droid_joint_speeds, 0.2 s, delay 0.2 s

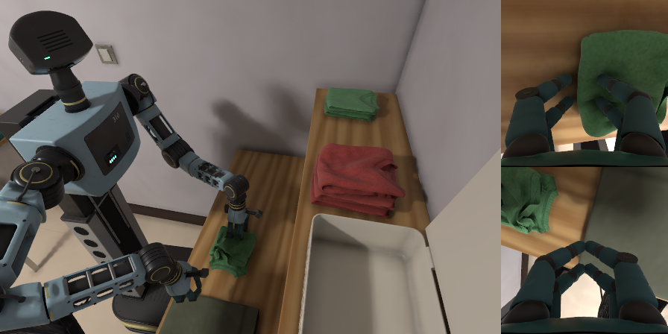R joints 65 81 -89 122 -105 58 -58, 398 -282 120, 15 19 -97, 20 -97 -16, 0, tips 19 -5 130, 19 8 131, -19 7 130, -19 -6 130. L joints 26 -11 -28 68 10 -93 113, 475 -4 19, -1 -12 -99, -12 -99 12, 33, tips 18 24 131, 19 -25 131, -19 -24 131, -19 25 131. Torso joints 757. Base. Camera 661 -608 921, -15 72 -67, 99 16 -5

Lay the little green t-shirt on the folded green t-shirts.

[0.00, 0.00, 0.00, 0.00, 0.00, 0.00, 0.00, 1.00, 0.000, 0.000, 0.000, 0.000, 0.000, 0.000, 0.000, 0.000, 0.000, 0.000, 0.000, 0.000, 0.00, -0.02, -0.01, -0.02, -0.01, 0.01, 0.02, 0.79, 0.000, -0.010, 0.000, 0.000, 0.013, 0.000, 0.000, 0.013, 0.000, 0.000, -0.015, 0.000, 0.000, 0.000, 0.000, 0.00]
